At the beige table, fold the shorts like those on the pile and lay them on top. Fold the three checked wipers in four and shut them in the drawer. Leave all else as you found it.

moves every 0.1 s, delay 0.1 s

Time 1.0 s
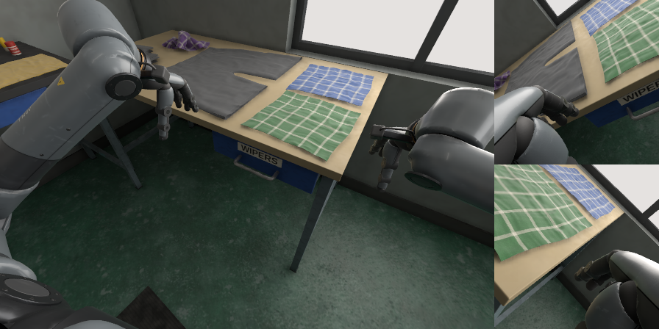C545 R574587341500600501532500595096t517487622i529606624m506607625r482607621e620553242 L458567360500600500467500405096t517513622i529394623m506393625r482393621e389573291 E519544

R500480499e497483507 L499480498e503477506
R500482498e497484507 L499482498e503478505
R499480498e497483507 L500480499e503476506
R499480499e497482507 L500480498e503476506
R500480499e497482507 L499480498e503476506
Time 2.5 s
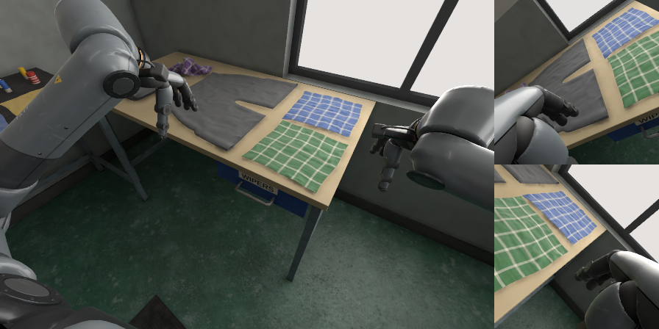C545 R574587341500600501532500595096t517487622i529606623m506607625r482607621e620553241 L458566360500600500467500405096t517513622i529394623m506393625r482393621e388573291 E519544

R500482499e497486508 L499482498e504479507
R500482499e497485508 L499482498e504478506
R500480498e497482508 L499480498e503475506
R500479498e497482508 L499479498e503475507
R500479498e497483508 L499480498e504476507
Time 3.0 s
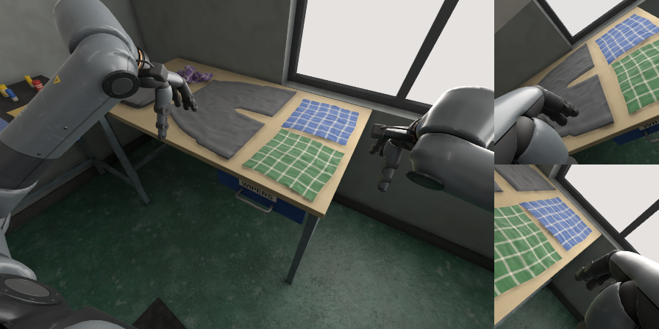C545 R574587341500600500532500595096t517487622i529606624m506607625r482607621e620553241 L458566360500600500467500405096t517513622i529394623m506393625r482393621e388573291 E519544

R500480499e497483508 L500481498e504476507
R499479499e497482508 L500480498e504475507
R499477498e497481509 L499478498e504474507
R499477498e497481508 L499478498e503473507
R500479498e497482508 L499479498e503474507
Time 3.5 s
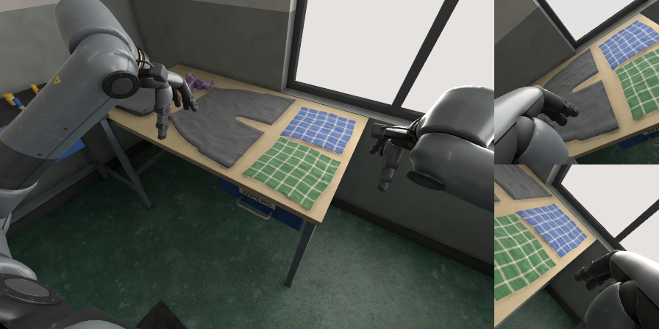C545 R574586341500600501532500595096t517487622i529606623m506607625r482607621e620553241 L458566360500600500467500405096t517513622i529394623m506393625r482393621e388573291 E519544

R500480499e497483508 L499479498e504475508
R500480499e497483508 L499480498e504476508
R500482499e497485508 L499482498e504478507
R500482498e497485508 L499482498e504477506
R500483498e497483508 L499483498e503476505
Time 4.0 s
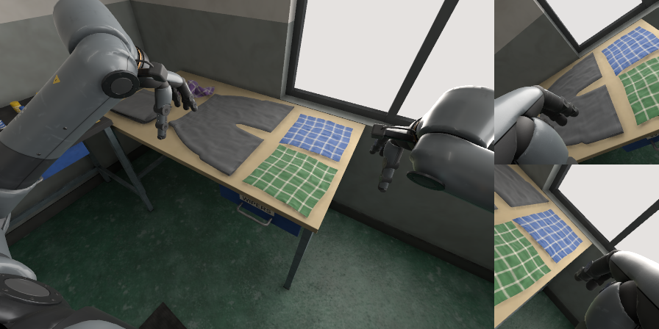C545 R574587341500600500532500595096t517487622i529606624m506607625r482607621e620553241 L458566360500600500467500405096t517513622i529394623m506393625r482393621e388573290 E519544

R499485498e497485508 L499486498e503478505
R499489498e497490509 L499490497e503483506
R499492498e497496509 L500493497e504488508
R500496499e497500509 L500496498e504492509
hold
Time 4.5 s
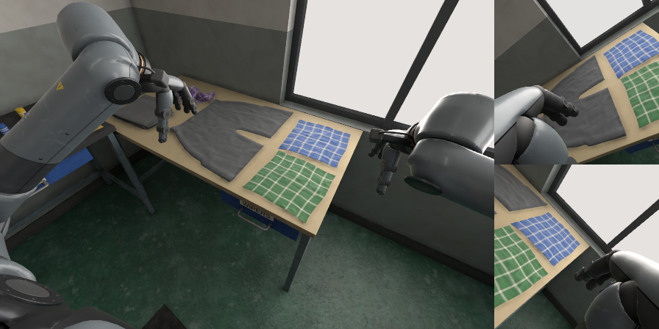C545 R574588341500600501532499595096t517487622i529606623m506607625r482607621e620552240 L458568359500600500467500405096t517513622i529394623m506393625r482393621e388573289 E519544

hold
hold
E503499
E518491
E540481
E554475
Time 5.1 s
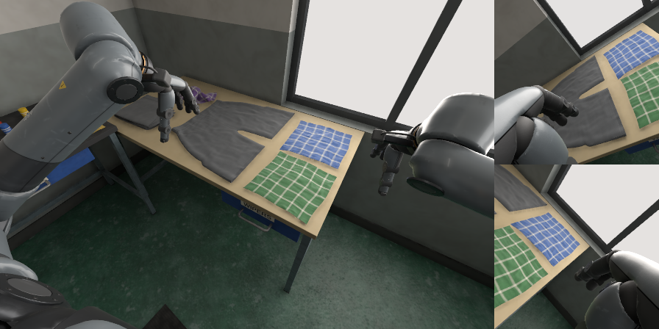C544 R576588339500600501534500594096t517487622i529606624m506607625r482607621e620552238 L460568360500600500466500406096t517513622i529394623m506393625r482393621e389573291 E520544

E548478
hold
hold
hold
hold
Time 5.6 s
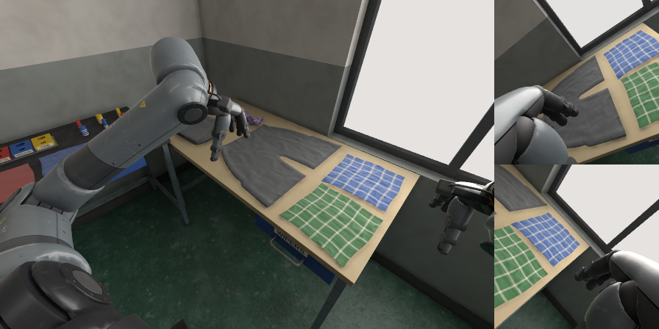C539 R596590319500600501553500585096t517487622i529606624m506607625r482607621e619554211 L488570364500600500447500415096t517513622i529394623m506393625r482393621e404575311 E532538

hold
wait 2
E504510
E515535
E528567
E539593
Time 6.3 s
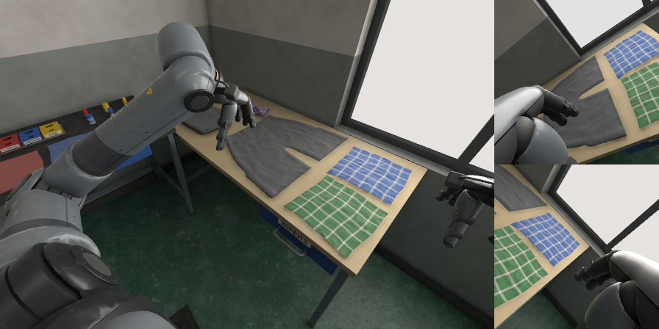C543 R599589317500600501556500583096t517487622i529606624m506607625r482607621e618553208 L493568365500600500444500417096t517513622i529394623m506393625r482393621e407573316 E534542

E543601
E537588
E524557
hold
hold
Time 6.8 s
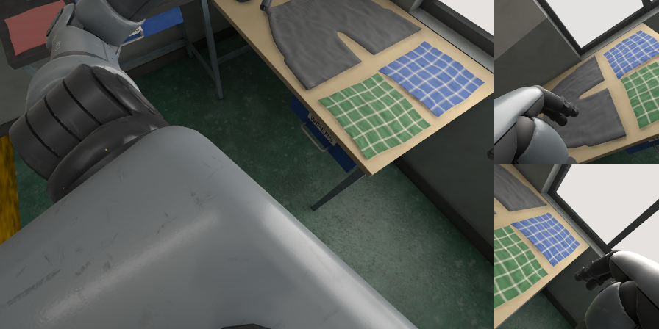C568 R613582304500600500570500571096t517487622i529606623m506607625r482607621e612546194 L517562371500600500430500429096t517513622i529394623m506393625r482393621e424567339 E544568

hold
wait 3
E500498
E496481
E490453
E484426
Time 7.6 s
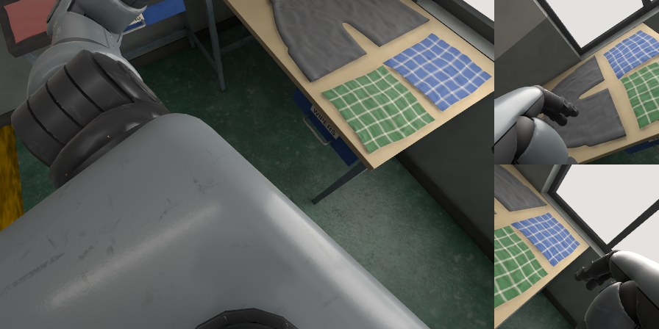C568 R614582304500600500571500571096t517487622i529606624m506607625r482607621e612546193 L518562371500600500429500429096t517513622i529394623m506393625r482393621e424566339 E545568

E482416
E485430
hold
hold
hold
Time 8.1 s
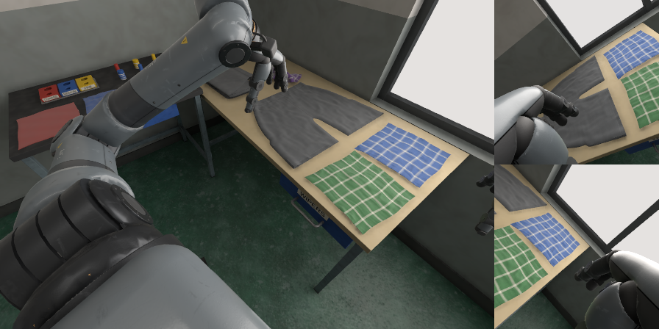C548 R608587306500600500565500576096t517487622i529606624m506607625r482607621e615551196 L508567366500600500435500424096t517513622i529394623m506393625r482393621e417572327 E540547

hold
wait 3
B500500502
B500500507
B500500516
B500500527
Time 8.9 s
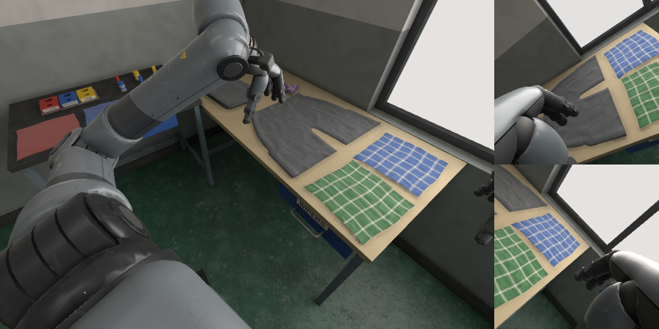C547 R608588306500600501564500576096t517487622i529606624m506607625r482607621e615551196 L507567366500600500435500424096t517513622i529394623m506393625r482393621e416572326 E540546

L496501499 B500500537
R498500501 B499500549
L494503502 B498500559
B498500565
R484499510 B499500568
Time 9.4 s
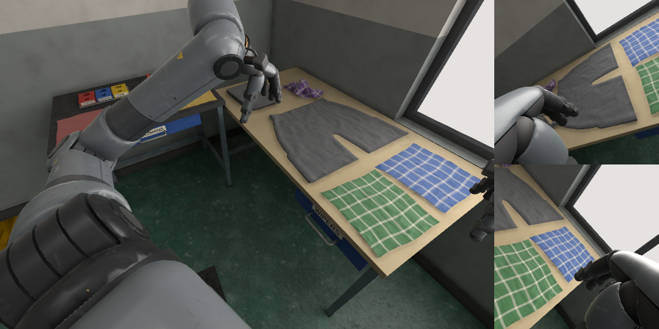C546 R604589309499600502565500576096t517487622i529606623m506607625r482607621e608553205 L503566369499600501435500424096t517513622i529394623m506393625r482393621e408574330 E540546

B501500572
L494503501 B502500575
B501500578
R503502497 B500500580
B500500580
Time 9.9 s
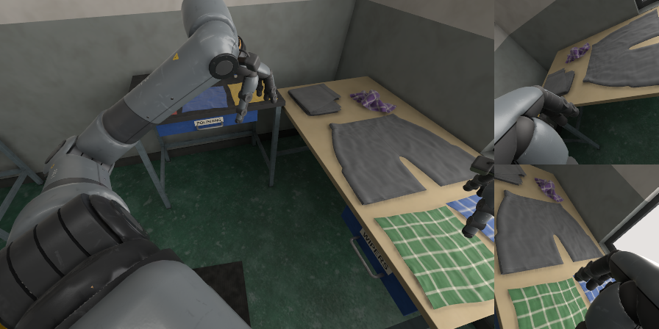C546 R604588310500600501565499576096t517487622i529606623m506607625r482607621e611553205 L502568370500600500436500423096t517513622i529394623m506393625r482393621e410575327 E540546

B499500580
L493503501 B499500582
R494499500 B500500583
B501500580
B501500576
